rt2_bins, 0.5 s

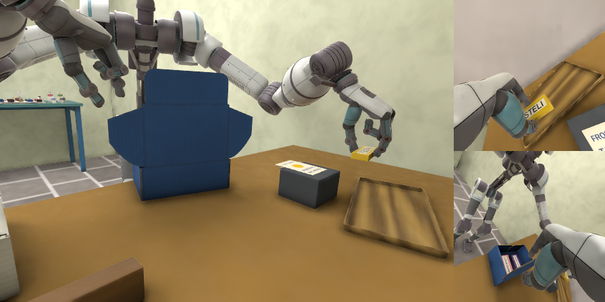R 731 -156 257, -6 34 -94, -70 66 28, 23, tips 21 28 153, 22 88 155, 9 55 93. L 864 460 134, -6 15 -99, -90 -45 -1, 21, tips 21 -30 153, 23 -85 154, 9 -56 79. Base. Camera 1323 -150 276, -89 40 -24, 40 92 4

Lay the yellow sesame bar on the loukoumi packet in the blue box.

0 128 128 128 128 128 128 205 128 128 128 128 128 128 128 128 128 78 89 129 128 128 56 243 128 128 128 128 128 128 128 128 128 128 128 128
